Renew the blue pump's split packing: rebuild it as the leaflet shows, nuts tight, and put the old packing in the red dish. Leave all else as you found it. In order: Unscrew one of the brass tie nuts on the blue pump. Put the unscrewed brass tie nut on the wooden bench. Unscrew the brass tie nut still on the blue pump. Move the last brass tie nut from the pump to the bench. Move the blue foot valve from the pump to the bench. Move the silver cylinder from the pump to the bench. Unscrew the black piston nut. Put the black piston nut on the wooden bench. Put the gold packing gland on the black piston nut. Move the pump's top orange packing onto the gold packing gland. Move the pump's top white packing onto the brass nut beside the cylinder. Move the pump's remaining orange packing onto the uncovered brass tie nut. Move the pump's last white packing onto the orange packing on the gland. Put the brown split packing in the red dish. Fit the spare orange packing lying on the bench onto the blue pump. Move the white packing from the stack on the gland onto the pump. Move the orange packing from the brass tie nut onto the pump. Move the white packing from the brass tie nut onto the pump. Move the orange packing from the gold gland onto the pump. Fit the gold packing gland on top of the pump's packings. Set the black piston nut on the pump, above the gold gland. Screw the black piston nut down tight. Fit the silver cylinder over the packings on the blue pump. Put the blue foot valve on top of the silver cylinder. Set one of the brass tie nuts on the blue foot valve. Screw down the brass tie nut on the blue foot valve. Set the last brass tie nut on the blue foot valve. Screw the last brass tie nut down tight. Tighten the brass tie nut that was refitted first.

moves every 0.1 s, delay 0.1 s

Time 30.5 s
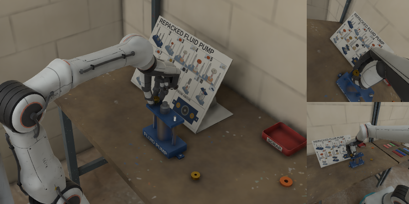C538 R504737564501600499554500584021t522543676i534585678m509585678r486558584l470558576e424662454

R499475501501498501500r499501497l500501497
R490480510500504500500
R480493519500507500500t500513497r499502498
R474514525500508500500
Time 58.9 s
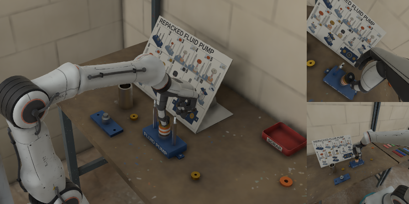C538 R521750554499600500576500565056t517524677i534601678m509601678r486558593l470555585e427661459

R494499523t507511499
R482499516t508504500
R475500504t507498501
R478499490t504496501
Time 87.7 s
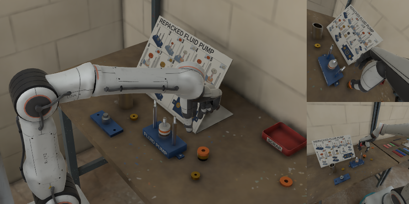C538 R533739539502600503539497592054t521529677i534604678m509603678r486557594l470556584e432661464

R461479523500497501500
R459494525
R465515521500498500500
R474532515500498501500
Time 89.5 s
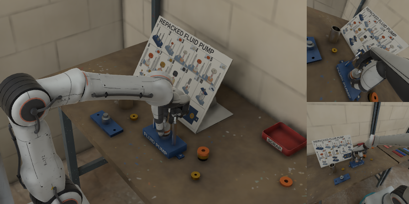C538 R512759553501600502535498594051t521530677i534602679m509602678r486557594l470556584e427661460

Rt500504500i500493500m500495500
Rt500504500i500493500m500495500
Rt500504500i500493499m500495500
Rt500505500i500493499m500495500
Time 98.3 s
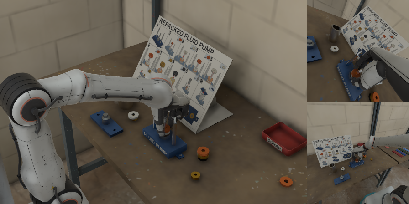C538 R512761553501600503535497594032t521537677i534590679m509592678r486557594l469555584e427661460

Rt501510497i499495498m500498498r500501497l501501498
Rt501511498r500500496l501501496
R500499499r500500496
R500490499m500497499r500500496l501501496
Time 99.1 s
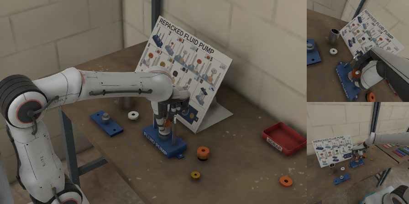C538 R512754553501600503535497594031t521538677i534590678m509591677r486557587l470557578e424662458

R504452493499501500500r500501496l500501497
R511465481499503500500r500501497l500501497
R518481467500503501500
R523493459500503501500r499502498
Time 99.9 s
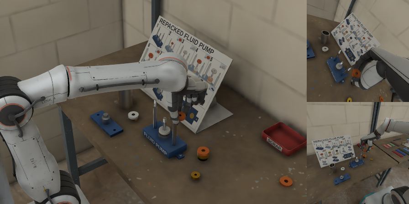C538 R524732531502600503541496591030t521539677i534589678m509591677r486560580l469559572e418662459

R517537471499503500500
R515541474499503500500
R514542476499504500500
R512542478499504499500
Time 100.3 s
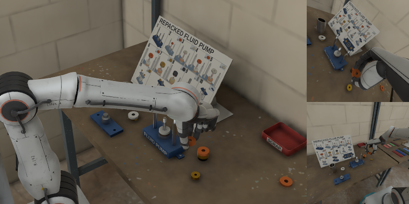C538 R530745519501600503544496589030t521539677i534589678m509591677r486560580l469559572e422662462

R509541482499503499500
R506535488499502499500
R504530493499502499500
R501521497
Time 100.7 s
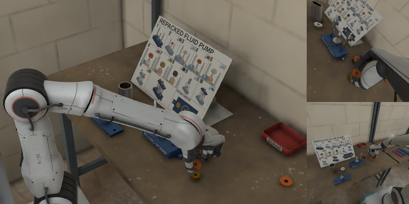C538 R535765510501600503549497587030t521539677i534589678m509591677r486560580l469559572e429661464

R499512499
R500506499
R500502500
hold
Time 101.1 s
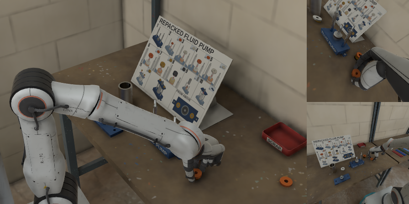C538 R536771509502600502550497587030t521539677i534589678m509591677r486560580l469559572e432661465

hold
hold
Rt500507499i499496499m500498500
Rt500501500i500499500m500499500
Rt500499500i500501500m500501500
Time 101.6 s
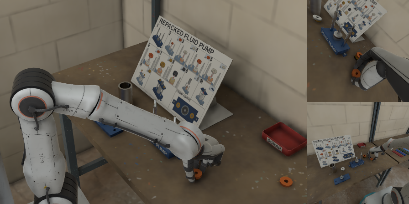C538 R536772509502600502550497587030t521539677i534589678m509591677r486560580l469559572e432661465

Rt500499500i500502500m500501500
Rt500499500i500502500m500502500
Rt500498500i500503500m500503500
Rt500493500i500510500m500507500r500499502l501498503
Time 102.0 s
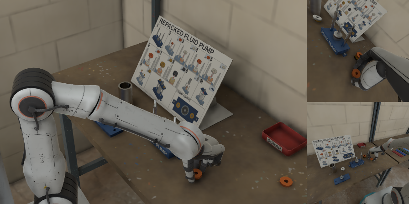C538 R536772509502600502550497587035t521536677i534592679m509593678r486560580l469559572e432661465

Rt500492500i500511500m500509500r500499505l501496504
Rt500495500m500507500r500499505l501498507
Rr500499509l500499505
hold
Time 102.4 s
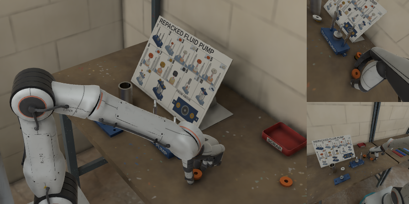C538 R536772509502600502550497587052t521529677i534603679m509602678r486558585l470556577e432661465

Rr500499506l501500502
Rr500500503l501500502
Rr500500502l501500502
Rl500500503
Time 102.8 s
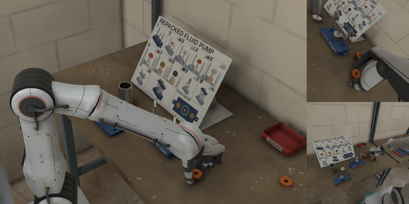C538 R536772509502600502550497587053t521529677i534603679m509603678r486557593l470556582e432661465

hold
R499495500
R499484501l501500501
R498471503500499500500
R494461509500497500500
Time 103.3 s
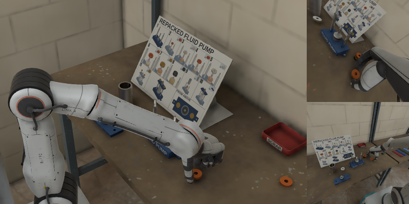C538 R536770509502600502550497587053t521529677i534603679m509603678r486557594l469556584e430661464

R490457515500497501500
R488456520500497501500
R487457523500497500500
R486457525500497500500
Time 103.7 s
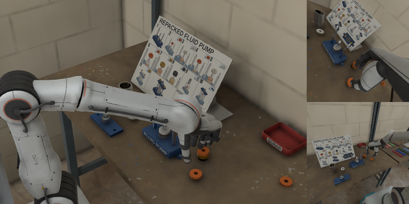C538 R532751515502600502546497589053t521529677i534603679m509603678r486557594l470556585e422662463

R484460527501496501500
R482468530501496501500
R480477535501497501500
R477489540500497501500
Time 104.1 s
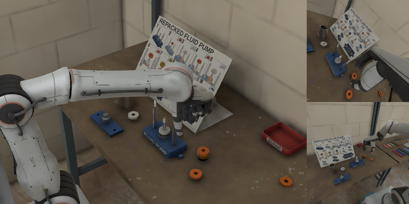C538 R525734528502600502542497591053t521529677i534603679m509603678r486557594l470556585e418662460

R476499542500497500500
R475505543501496500500
R479514536
R488531522502497500500
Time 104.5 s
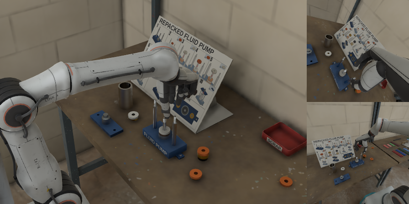C538 R515732546501600501537499593053t521529677i534603679m509603678r486557594l470556585e420662457

R495545509
R499549502
R500545499
R501537498501500500500
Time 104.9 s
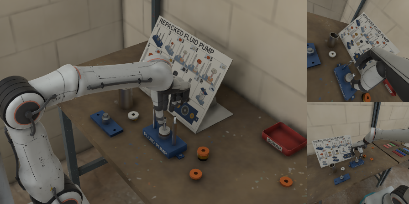C538 R512748553501600502535498594053t521529677i534603679m509603678r486557594l470556585e424662458

R501529497
R501519498
R500511498
R500505499
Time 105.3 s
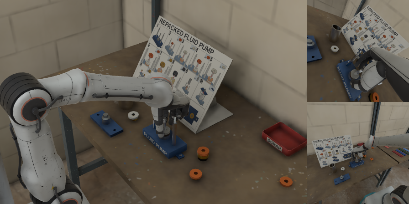C538 R512761553501600502534498594053t521529677i534603679m509603678r486557594l470556585e427661461

hold
hold
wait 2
Rt500506500i500494500m500496500
Ri500493500m500495500
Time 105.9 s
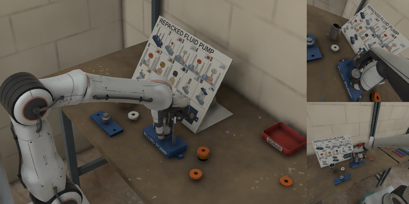C538 R512763553501600502535497594053t521529677i534603679m509603678r486557594l470556585e428661461

Rt500506499i500493499m500495500
Rt500505500i500493500m500495500
Rt500504500i500494500m500495500
Rt500503500i500495500m500495500
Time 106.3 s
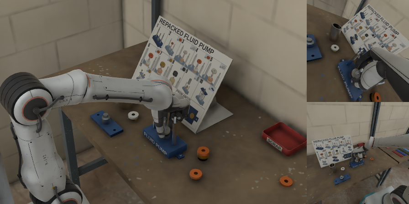C538 R512763553501600502535497594038t521536676i534594678m509597678r486557594l470556585e428661461

Rt500498500i500493500m500495500
Ri500499500m500495500
Rm500495500
R500500499t501503500i499496499m500499500
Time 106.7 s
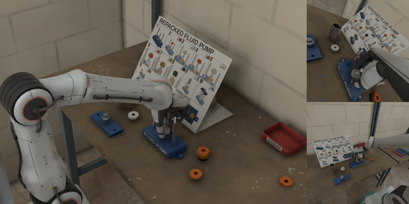C538 R512763553501600502535497594034t521535677i534590679m509590678r486557594l470556585e428661461

Rt501508499i499493499m500499499r500500498l500500499
Rt500509498m499498498r500500496l501500496
R500495499t500510498i499494498m499497498r500500496
R500484499r500500496l501501496
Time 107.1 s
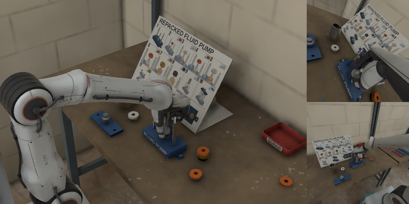C538 R512763553501600502535497594031t521537677i534588679m509590678r486557591l470556582e428661461

R500471499m500496499r500500496l501501496
R500459499i499493498r500501496
R500453498t501510498r500501496l500501497
R501450498t501511497r500501496l500501497
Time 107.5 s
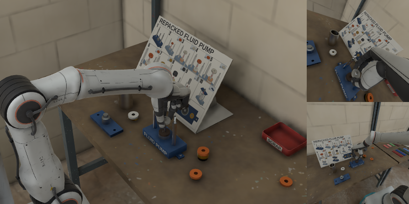C538 R512748553502600503535497594031t520537677i534588678m509590678r486557586l470557577e424662458

R507455495500501501500t502512497i499493498m500495498r499501496l500501497
R520467488500502501500r499501497l500501497
R532481481r499501497
R540495476499501500500r500502498l500501498
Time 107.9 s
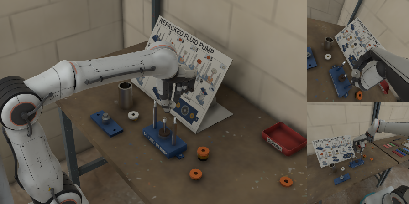C538 R518731549502600503536497593031t521537676i534588678m509590677r486558581l469559573e422662458

R540507476499502500500
R534522478500502500500
R528534482500502500500t501512498i498492498r499502499
R524541485500502500500
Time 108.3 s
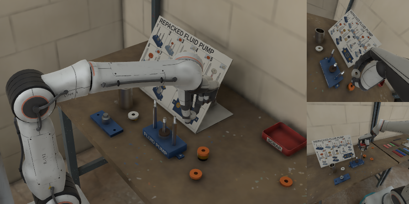C538 R532735540501600503538497592031t521537676i534588678m509590677r486560580l469559572e430661463

R521544487500502499500
R517544489499502499500
R513540491499502499500
R507533495500502499500
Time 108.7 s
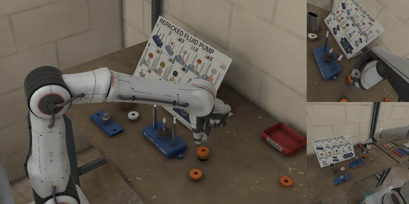C538 R542754534500600502541498591031t521537677i534588678m509589677r485561579l469559572e439661467

R503526497
R500518499
R500510500
R499504500
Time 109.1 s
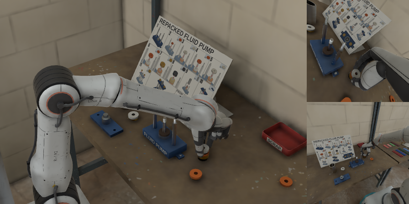C538 R544765532501600502542498591031t521537677i534588678m509589677r485561579l469559572e444662468

hold
hold
hold
hold
Rt501507499i499496499m500498500
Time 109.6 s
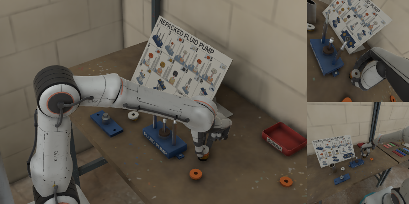C538 R544767532501600502542497591031t521537677i534588678m509589677r485561579l469559572e444662469

Rt500501500i500499500m500499500
Rt500499500i500501500m500501500
Rt500499500i500501500m500502500
Rt500499500i500502500m500502500
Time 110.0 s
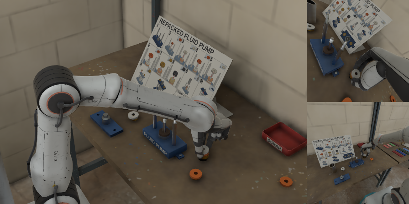C538 R544767532501600502542497591033t520535677i534589679m509590678r485561579l469559572e444662469

Rt500498500i500503500m500503500
Rt501494500i500510500m500508500r500498503l501498503
Rt501492500i500513500m500511500r500498505l500498505
Rt501496499i500510499r501496506l501498508
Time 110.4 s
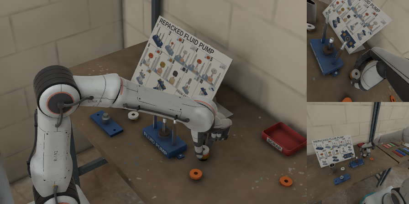C538 R544767532501600502542497591045t521531677i534597679m509597678r485560581l469558574e444662469

Rr500498508l501498506
Rt500501500r500500506l500500504
Rr500500506l501500502
Rr500500503l501500502
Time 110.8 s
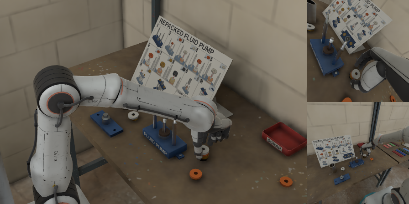C538 R544767532501600502542497591054t521528676i534604678m509603678r486558590l469556581e444662469

Rt500501500r500500503l501499503
hold
Rr500500501
R499495499
R499484500
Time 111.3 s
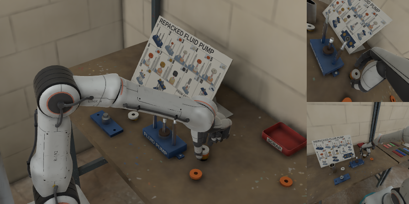C538 R544766532501600502542497591053t521529677i534604678m509603678r486557594l470555584e444662469

R496472502
R490462505500499500500
R485456508500498500500
R480456511500498500500
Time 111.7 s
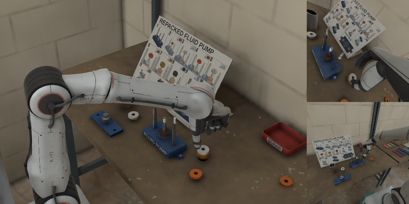C538 R541753534502600503541497591053t521529677i534604678m509603678r486557594l470555584e439661467

R476457514500498501500
R474459515500497501500
R472466516
R466479520500498501500
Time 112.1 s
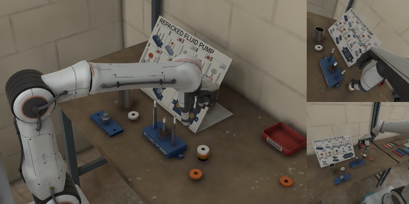C538 R531735541502600503538497592053t521529677i534604678m509603678r486557594l470555584e430661463

R461493523500498501500
R462508523500498500500
R468522519500498500500
R482537510501498501500
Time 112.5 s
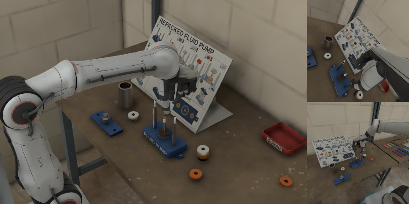C538 R515734551502600502536498593053t521529677i534604678m509603678r486557594l470555584e423662458

R495545503
R500547500
R501543499
R501536498
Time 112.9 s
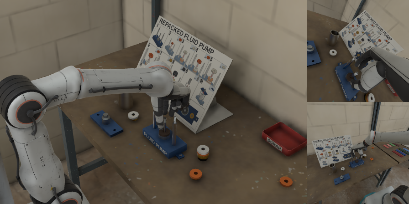C538 R512751553501600502535498594053t521529677i534604678m509603678r486557594l470555584e425662459

R501527498
R500517499
R500509499
R500504499
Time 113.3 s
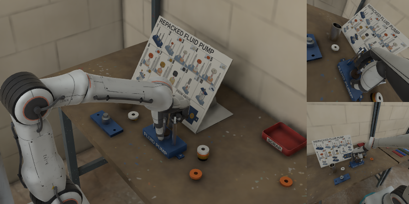C538 R512764553501600502535497594053t521529677i534604678m509603678r486557594l470555584e428661461

hold
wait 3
Rt500505500i500496500m500496500
Rm500495500
Rt500505500i500496500m500495500
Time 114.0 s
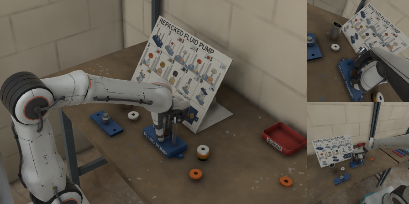C538 R512765553501600503535497594051t521530677i534603678m509602678r486557594l470555584e428661461

Rt500504500i500496500m500495500
Rt500504500i500496500m500495500
Rt500504500i500496500m500495500
Rt500504500i500496500m500495500
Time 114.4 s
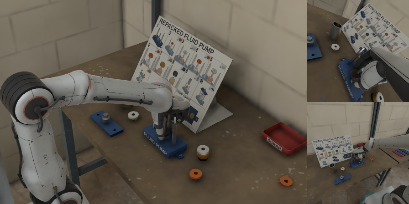C538 R512765553501600503535497594040t521536677i534598678m509596678r486557594l470555584e428661461

Rt500499500i500496500m500495500
Ri500496500m500500499
Ri500496500m500501499
Ri500496500m500501500
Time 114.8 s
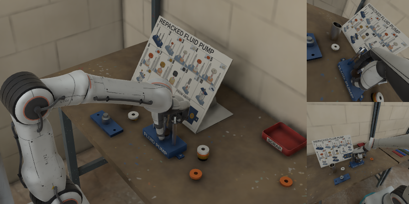C538 R512765553501600503535497594034t521536677i534593678m509591678r486557594l470555584e428661461

Ri500499500m500501501
Rt500506499m500499500r500500499
Rt500507499i499499499m500498499r500500496l501501497
R500495499l501501496
R500482499t501506499i499496499m500497499r500500496
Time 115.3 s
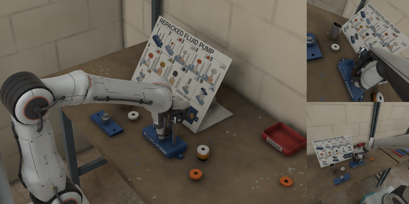C538 R512765553501600503535497594033t521538677i534591678m509592678r486557592l470556583e428661461

R500467500t501507499i500495499r500500496l500500497
R500455500t501508498m500496499r500500496l500501497
R500450499500501500500t501509498i499495499r500501496l501501497
R501447499500505500500t501510498i499495499m500496499r500501496l501501497
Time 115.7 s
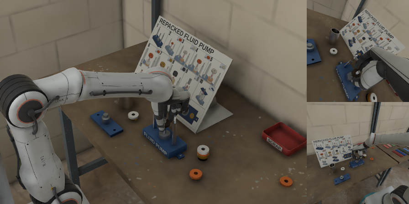C538 R512752553501600503535497594031t521538677i534590678m509592678r486557587l470557579e425662459

R508453500499511501500t501511498i499494499r500501496l500501497
R524468500499515501500m500495498r499501496l500501497
R538483500500517500500l500501497
R545494500500519500500r499502498l500501498
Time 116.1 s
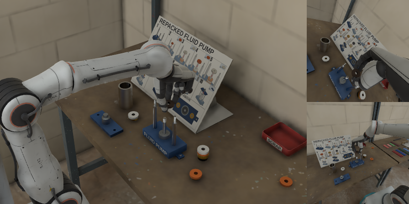C538 R517733552501600502548497588031t521539677i534590678m509592678r486558582l470558574e423662457

R548500500500519500500
R550506501500519499500
R549510501500519499500i499494498r500502499
R548512500500520498500
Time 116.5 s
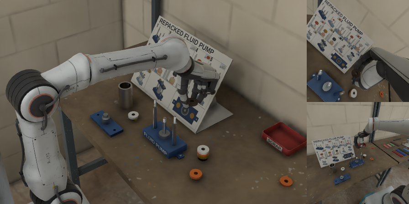C538 R534732552501600502568498573031t521539677i534590678m509591677r485560580l469559573e433661465

R548512499500520498500
R547512500500519498500
R548512500500519498500
R547512500500519498500
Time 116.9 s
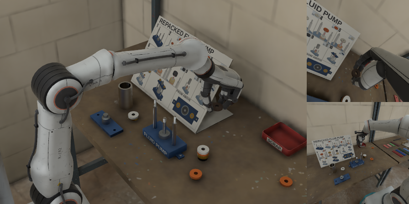C538 R556737552501600502587498549031t521539677i534590678m509591677r486561580l469559572e446662473

R547512500499519498500
R547513501499519499500
R547513501500519498500
R547513500500519498500
